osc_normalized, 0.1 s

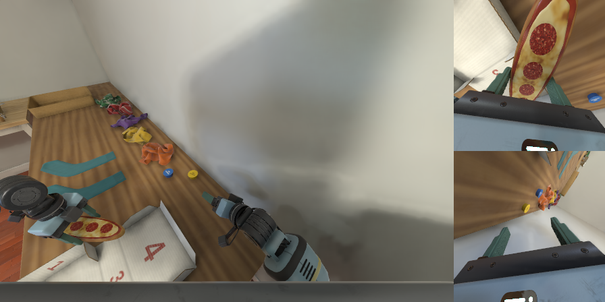R 419 42 139, 68 59 -44, -15 69 70, 85. L 321 454 124, 1 -14 -99, 100 -5 1, 71. Base. Head 0 41. Camera 114 0 638, 75 0 -66, 0 -100 0

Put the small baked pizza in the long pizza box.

[0.000, 0.000, 0.000, 0.000, 0.000, 0.000, -0.54, -0.158, -0.037, -0.002, -0.002, 0.008, -0.184, -0.27, 0.000, 0.000, 0.000, 0.000, 0.000]
